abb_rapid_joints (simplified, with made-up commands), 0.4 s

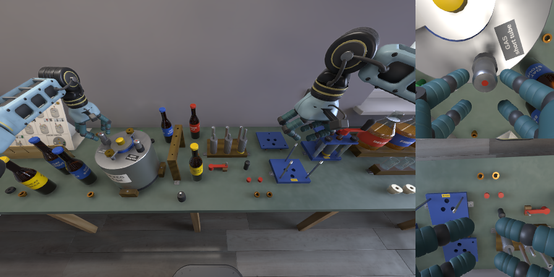R joints 118 61 -98 107 -72 101 139, 436 -260 1072, 0 0 -100, 2 100 0, 16, tips 18 -16 109, 19 17 109, -19 16 109, -19 -16 109. L joints 92 51 -87 55 -92 94 147, 572 440 963, 0 0 -100, -80 60 0, 29, tips 19 23 131, 19 -23 131, -19 -22 131, -19 22 131. Torso joints 668. Base. Head 0 45. Camera 135 0 1370, 70 0 -71, 0 -100 0
T_ROB_R: MoveAbsJ [117.6,60.7,-98.1,107.4,-72.2,101.0,138.9], v10, fine, tool0;
T_ROB_R: g_MoveTo 16.5;
T_ROB_R: Set_thumb [18.5,-16.0,109.2];
T_ROB_R: Set_index [18.6,16.7,108.7];
T_ROB_R: Set_middle [-18.6,16.4,108.9];
T_ROB_R: Set_ring [-18.6,-16.3,108.8];
T_ROB_L: MoveAbsJ [91.9,50.8,-87.1,54.5,-91.7,94.0,146.6], v10, fine, tool0;
T_ROB_L: g_MoveTo 29.4;
T_ROB_L: Set_thumb [18.9,22.5,131.0];
T_ROB_L: Set_index [18.6,-23.1,131.3];
T_ROB_L: Set_middle [-18.6,-22.1,130.8];
T_ROB_L: Set_ring [-18.6,22.2,130.9];
Set_torso [667.6];
Set_base [0.0,0.0,0.0];
Set_head [-0.1,45.0];

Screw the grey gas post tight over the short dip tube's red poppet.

T_ROB_R: MoveAbsJ [117.5,60.7,-98.1,107.3,-72.2,101.0,138.8], v10, fine, tool0;
T_ROB_R: g_MoveTo 16.9;
T_ROB_R: Set_thumb [18.5,-15.9,109.5];
T_ROB_R: Set_index [18.6,16.6,108.9];
T_ROB_R: Set_middle [-18.6,16.5,108.8];
T_ROB_R: Set_ring [-18.6,-15.9,108.1];
T_ROB_L: MoveAbsJ [91.6,52.2,-86.6,56.0,-91.9,94.4,167.6], v20, fine, tool0;
T_ROB_L: g_MoveTo 29.6;
T_ROB_L: Set_thumb [18.9,22.4,131.0];
T_ROB_L: Set_index [18.6,-23.6,131.2];
T_ROB_L: Set_middle [-18.6,-21.9,130.7];
T_ROB_L: Set_ring [-18.6,22.0,131.3];
Set_base [0.1,0.3,0.0];
